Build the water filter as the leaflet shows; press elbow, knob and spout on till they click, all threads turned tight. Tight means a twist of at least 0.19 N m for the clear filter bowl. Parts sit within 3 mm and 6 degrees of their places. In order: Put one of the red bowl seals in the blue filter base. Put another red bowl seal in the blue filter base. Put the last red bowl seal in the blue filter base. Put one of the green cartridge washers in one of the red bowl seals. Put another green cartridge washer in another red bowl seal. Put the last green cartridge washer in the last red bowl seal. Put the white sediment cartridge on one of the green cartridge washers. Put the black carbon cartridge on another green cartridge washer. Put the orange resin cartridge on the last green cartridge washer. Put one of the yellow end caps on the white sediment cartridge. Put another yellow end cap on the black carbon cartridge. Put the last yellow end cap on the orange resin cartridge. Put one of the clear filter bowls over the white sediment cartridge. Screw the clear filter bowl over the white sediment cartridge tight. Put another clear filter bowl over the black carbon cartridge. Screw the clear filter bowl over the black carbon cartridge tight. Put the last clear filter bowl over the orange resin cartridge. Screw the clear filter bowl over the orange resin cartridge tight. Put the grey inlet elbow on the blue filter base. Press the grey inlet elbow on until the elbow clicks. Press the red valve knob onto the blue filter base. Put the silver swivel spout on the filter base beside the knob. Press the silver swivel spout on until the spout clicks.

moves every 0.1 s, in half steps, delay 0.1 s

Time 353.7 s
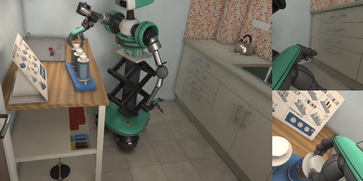C528 R410625627499600500406499465047t514515625i524576625m506578626r490542557l479541552e406579713 L590756672579555527497548413096t515512623i521394624m504394625r487393622l472396602e570667651

R505498504502400499500t501500500l500499504e456524573
R504498503502400499500r500500504
R502500503502400499500r500500502l500500502
R500502504502400499500r500500502
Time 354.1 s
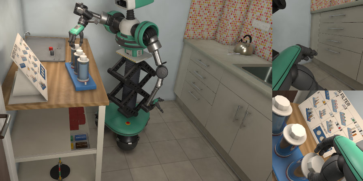C528 R411625627499600501443500418050t515514625i524579625m506580626r490541563l478540557e397583727 L590756672579555527497548413096t515512623i521394624m504394625r487393622l472396602e569667651

R497500504502400499500e482542526
R497500504501400497500r500500502l500500501
R499500503501400497500
R500502504502400499500
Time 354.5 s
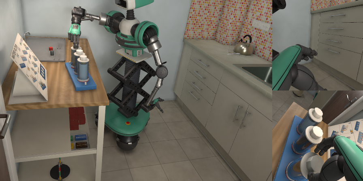C528 R411625628499600501517501401050t515514625i524579625m506580626r490541566l478540559e393591732 L590756672579555527497548413096t515512623i521394624m504394625r487393622l472396602e569667651

R499502503502400499500l501500501
R497502504502400499500e524516433
R497502504502398499500l501499501
R497500504501398502500t500506500i500495501m500494500
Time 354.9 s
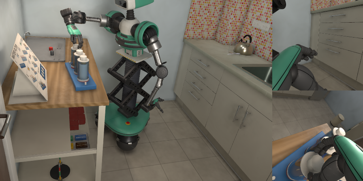C528 R411625629499600501570501428050t515514625i524579625m506580626r490541566l479540559e396598723 L590756672579555527497548413096t515512623i521394624m504394625r487393622l472396602e569667651

R499502503501398502500t500511500i500489501m500488500
R501500502503420501500t500512500i500488500m500488500
R501500502503458501500t500502499i500499499m500500499r500500499
R500500500t500510498i500501499m500499498r500500498l500501498
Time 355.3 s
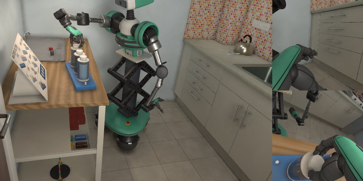C528 R410625629500600500599500490037t516518625i524570626m506572626r490541566l479539560e407597705 L590756672579555527497548413096t515512623i521394624m504394625r487393622l472396602e569667651

Rt500518496i499498499m500496498r500500497l501500497
Rt500519496i499494499m500493498r500500497
Rt500520496i499492499m500490498r500500497l501500497
Ri499492498m500490497r500500497
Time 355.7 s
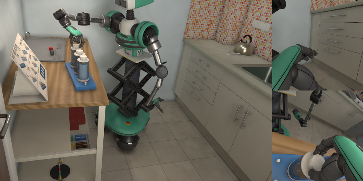C528 R410625629500600501600500492036t516521624i523571625m506573625r490540564l479539557e409596703 L590756672579555527497548413096t515512623i521394624m504394625r487393622l472396602e569667651

R502498499498508501500r500500497l500500498
R502498499498540501500t500520495r500500497l500500498e462504542
R503498498498574501500l500500498
R503496496498596501500r500501497l500501498
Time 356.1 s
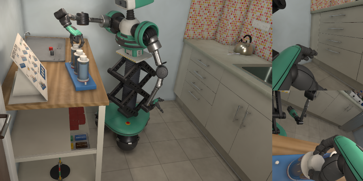C528 R410625629499600501597501475035t516520624i523570625m506572625r490540560l479539554e406597706 L590756672579555527497548413096t515512623i521394624m504394625r487393622l472396602e569667651

R503496496497602499500e447502594
R503496494496602500500
R503494494496602500500r500501498l500501499
R502494495497600499500
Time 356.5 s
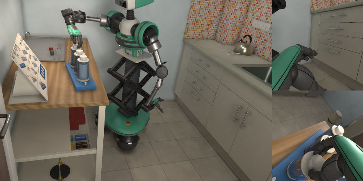C528 R411625629498600501559502419036t515520624i523570625m506572625r490541558l479540553e395597724 L590756673579555527497548413096t515512623i521394624m504394625r487393622l472396602e569667651

R501494493497600499500e495454540
R501494493497602499500r499501499l500501499
R501494493497602502500
R499494494498602501500
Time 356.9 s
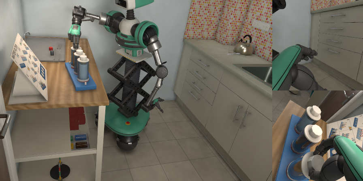C528 R411626628499600501493501400035t514520624i523569625m506572625r490542556l478541551e394590733 L590756672579555527497548413096t515512623i521394624m504394625r487393622l472396602e569666651

R498494492498602501500e527452462
R496494493498602501500e533454449
R497494495498602501500e540462436
R497494495498602501500
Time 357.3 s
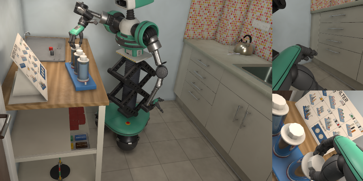C528 R411626628500600501431500427035t513520624i523569625m506573625r490543556l478542551e398581727 L590756672579555527497548413096t515512623i521394624m504394625r487393622l472396602e569667651

R495494496499602503500
R495494498499604503500t505520496i500494499r500501500e558486419
R496494500501598502500t504515497i500496499m500493498
R497494499501564502500t501505500i500499500m500497500r500500499
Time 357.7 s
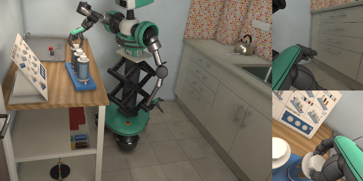C528 R410625627500600500401500489035t513521624i524569625m506573625r490543556l478542551e407578712 L590756672579555527497548413096t515512623i521394624m504394625r487393622l472396602e569667651

R499496498t499499500i499500500m500500499r500499500
Rt500498500i499501500m500501500
R501498502502492499500t500498500i500502500
R503500501502460499500t501498500i500503500m500502500
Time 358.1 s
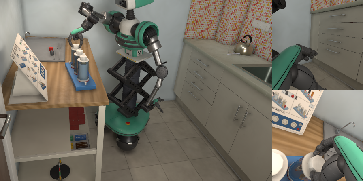C528 R409625627499600500400499508038t512519624i523570625m506574625r490542556l478542551e412578706 L590756672579555527497548413096t515512623i521394624m504394625r487393622l472396602e569667651

R503500501503424501500t501495500i500507500m500505500r500500501l500499501e459494558
R502498503501404502500t502496500i500507500m500506499r500499502
R503498505500400500500t502497500m500503500r500499506l501498505
R504498503502400499500r500499504l501499503e451522576
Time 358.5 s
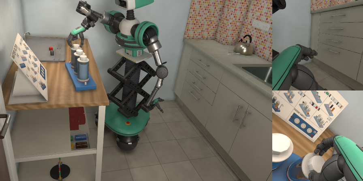C528 R410625627499600500409499458049t513514624i523577625m506580625r490541557l478541552e405577715 L590756672579555527497548413096t515512623i521394624m504394625r487393622l472396602e570667651

R504498503502400499500t501500500i500501500m500499500l501499503
R502498503502400499500t501500500r500500502l501498503
R500500504502400499500e471536551
R499500503500400500500r500500502
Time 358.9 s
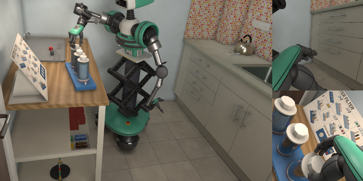C528 R411625627499600501457500410050t514514624i523579625m506580625r490541562l479538557e397583728 L590756672579555527497548413096t515512623i521394624m504394625r487393622l472396602e569667651

R499500503500400500500r500500502l500500501
R498502505502400499500r500500502l500501501
R497502504502400499500r500500502
R497502504502400499500r500500502l500501501
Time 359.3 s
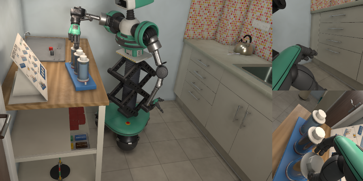C528 R411625628498600501525501403050t515514624i523579625m506580625r490541564l479538558e393591732 L590756672579555527497548413096t515512623i521394624m504394625r487393622l472396602e569667651

R499502503502400499500
R499502503502400499500l500500501e529512426
R499502503503400501500t500503500i500498500m500497500
R499500503503398501500t500509500i500492500m500492500
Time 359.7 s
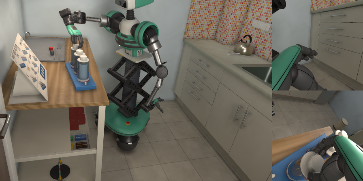C528 R410625629499600500581501441050t515514624i523579625m506579625r490541566l478539559e397598721 L590756672579555527497548413096t515512623i521394624m504394625r487393622l472396602e569667651

R499500503503404501500t500512500i500488500m500488500
R499500503502438499500t500501500i501500500m500499500
R500500500501476502500t499506499i500501500m500500499r500500499l501501499
Rt499514497i499499499m500497498r500500497l501500497
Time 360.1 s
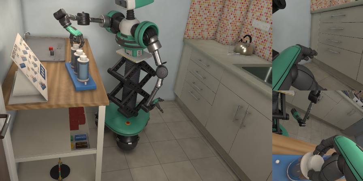C528 R410625629500600500600500491040t516518625i524572625m506573626r490541566l478539560e408596704 L590756672579555527497548413096t515512623i521394624m504394625r487393622l472396602e569667651

Rt500519496i499494499m500493498
Rr500500497l501500497
Rt501518496i500493499m500490498r500500497l501501497
hold
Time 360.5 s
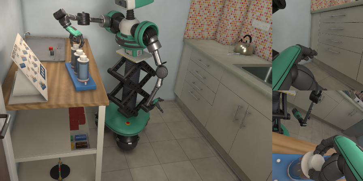C528 R410625629499600500600501491036t516521624i523571625m506573625r490541563l479539557e408596703 L590756672579555527497548413096t515512623i521394624m504394625r487393622l472396602e569667651

R503498498498522501500t501519496r500500497l500500498
R503498498498564501500l500500498e445508570
R503498498498600501500r500501497l500500498
R503496498498614501500
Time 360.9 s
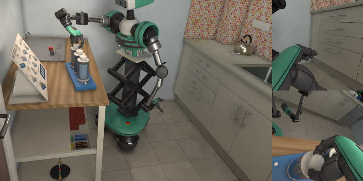C528 R410625629499600501593501464035t517521624i524570625m507572625r490540559l479540553e404597709 L590756672579555527497548413096t515512623i521394624m504394625r487393622l472396602e569667651

R503496498496614500500e455488599
R503496496496614500500r500501498l500501499
R503496496496614500500
R504494495497614499500
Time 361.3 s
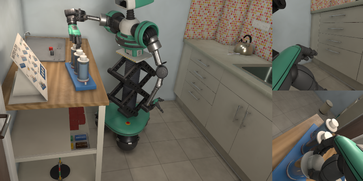C528 R411626629498600501549502413035t517521624i524570625m507573625r490542557l479540552e394595728 L590756672579555527497548413096t515512623i521394624m504394625r487393622l472396602e569666651

R504494495496612497500e508440514
R502494495496614497500m499490497r499501499l500501499
R502494495497614499500
R502494495498616501500
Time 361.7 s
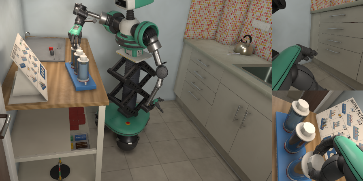C528 R411626628500600501474501403035t516521624i524570625m507573626r490542556l479541551e395585733 L590756672579555527497548413096t515512623i521394624m504394625r487393622l472396602e570667651

R500496496498614501500e547454425
R498496497498616501500
R498494497500616500500
R498496497500616500500e564492411
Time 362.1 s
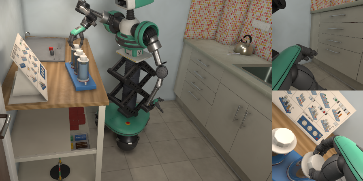C528 R410626628500600500413500450035t515522624i524570625m506574626r490543556l478542551e403576720 L590756672579555527497548413096t515512623i521394624m504394625r487393622l472396602e569666651

R499496498500592500500t501509498i499497499m500494498
R501498502501550502500t501500500i500501500m500499500
R501498502503514501500t501499500m500501500
Rt501498500i500502500m500501500
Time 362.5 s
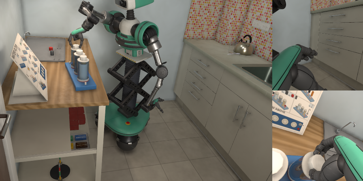C528 R410626627499600500400499508037t514521624i524571625m506575626r490543556l478542551e412576707 L590756672579555527497548413096t515512623i521394624m504394625r487393622l472396602e569667651

R503498501502474499500t500498500i500502500m500502500
R505500502502434499500t500497500i500503500m500502500
R504500503502402499500t500494500i500506500m500505499r500499504l500499503e445500577
R503500505502390499500t500496500
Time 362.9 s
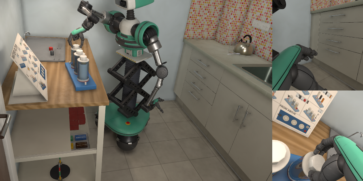C528 R410626627499600501402499480043t515518624i524574625m506577626r490543556l478542551e409576710 L590756672579555527497549413096t515512623i521394624m504394625r487393622l472396602e569667651

R502498503502386499500i500504500m500502499r500498507l501498506
R502498503502386499500l501499503e452532578
R502500503502388499500m500499500r500500503l500500502
R500498504500388500500r500500502l500500502
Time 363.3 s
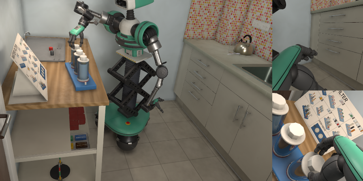C528 R411626628499600501445501417050t515514624i524579625m506580625r490541563l479540556e398580726 L590756672579555527497548413096t515512623i521394624m504394625r487393622l472396602e570667651

R500500504500388500500r500500502
R497500504502388499500
R497502502502388499500r500500502l500500502e496548484
R497502502503386496500
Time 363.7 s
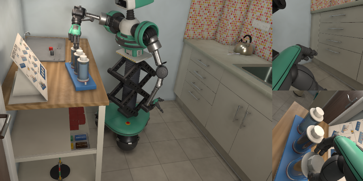C528 R411625629498600501509501400050t515514624i524579625m506580625r490541565l478540558e394590733 L590756673579555527497548413096t515512623i521394624m504394625r487393622l472396602e569667651

R499500503502386499500l501500501
R499502503502386499500
R498502501502386499500t500506500i500495500m500495500
R498502501504386500500t500511500i500489500m500489500e571488389
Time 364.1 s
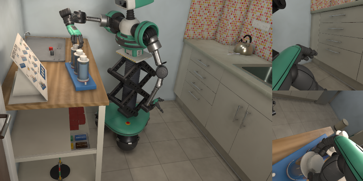C528 R410625629499600500582501443049t515514624i524579625m506580625r490541566l479540559e397597721 L590756672579555527497548413096t515512623i521394624m504394625r487393622l472396602e569667651

R499500503503410501500t500512500i500488500m500488500
R501498502501452502500t500502500i500501500m500501500
Rt499508498i499502500m500500499r500500498l500500499
Rt500517496i499499499m500497498r500500497l500500497
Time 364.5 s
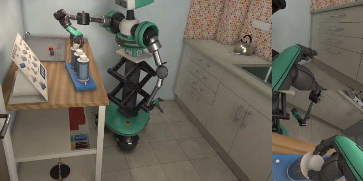C528 R410625629500600500599500490037t516519625i524570625m506572626r490541566l479540559e407595704 L590756672579555527497548413096t515512623i521394624m504394625r487393622l472396602e570667651

Rt500519496i499494499m500494498
Rt501520495i499492498m500491497r500500497
Ri499492498m500490497r500500497l501501498
R502498499501506502500l501501498
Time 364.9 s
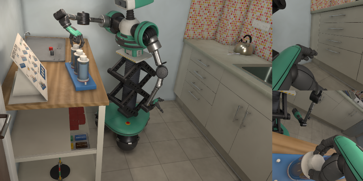C528 R410626629500600500600500491035t516521624i523570625m506573625r490541563l479540556e408595704 L590756672579555527497548413096t515512623i521394624m504394625r487393622l472396602e570667651

R503498498501534502500i500494499m500491498r500500497l501501498
R503498498498566501500l500500498
R503496498498584501500r500501497l500500498e442506585
R503496498498586501500
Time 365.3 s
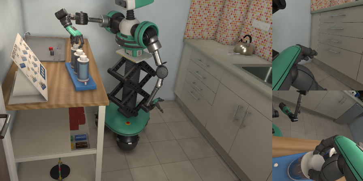C528 R410626629499600501593501463035t516521624i524570625m506572625r490541559l479541554e403597710 L590756672579555527497548413096t515512623i521394624m504394625r487393622l472396602e570667651

R504496495498586501500r500501498l500501498
R504496495496582500500
R503494496497568499500r500501498e483480551
R503494496497554499500
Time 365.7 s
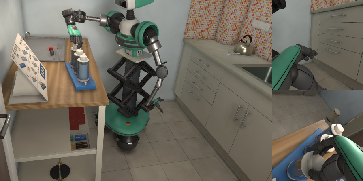C528 R411626629499600501558501418035t516521624i524570625m506572625r490542557l478541551e395596725 L590756673579555527497548413096t515512623i521394624m504394625r487393622l472396602e569667651

R503494496498544501500
R503494496498542501500
R503494496500542500500
R502494495500542500500
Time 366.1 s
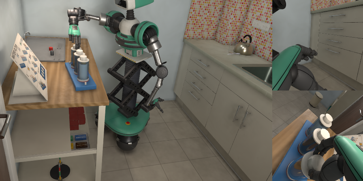C528 R411626629499600500530501404035t516521624i524570625m506572625r490542556l478542551e393593732 L590756672579555527497548413096t515512623i521394624m504394625r487393622l472396602e569667651

R502494495498542501500e504470507
R502494495498542501500
R503494496498542501500
R502494495500542500500
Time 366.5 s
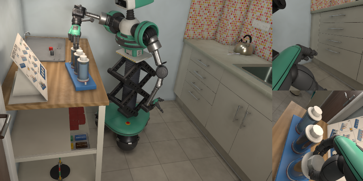C528 R411626628499600500501500400035t515520624i524569625m506572625r490542556l478541551e394588734 L590756672579555527497548413096t515512623i521394624m504394625r487393622l472396602e569667651

R500494496500542500500t503520496r500501500
R500494496500542500500
R502494495499542503500
R502494495499542503500e513474483
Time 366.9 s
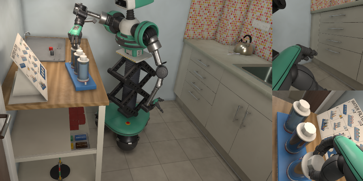C528 R411626628500600500472500404035t515521624i524569625m506572625r490543556l478542551e395584733 L590756672579555527497548413096t515512623i521394624m504394625r487393622l472396602e569667651

R500494496499542503500t504521495i499495499m500491497
R500494496500542500500
R500494496500542500500
R500494496500542500500
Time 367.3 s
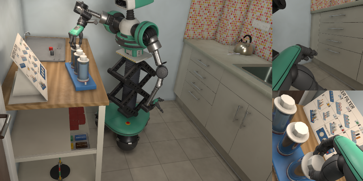C528 R411626628500600500446500416035t515521624i524569625m506572625r490543556l478542551e397580729 L590756672579555527497548413096t515512623i521394624m504394625r487393622l472396602e570667651

R502494495499542503500e519478473
R502494495499542503500
R500494496501542502500t506520496m500490497
R498494497500544500500
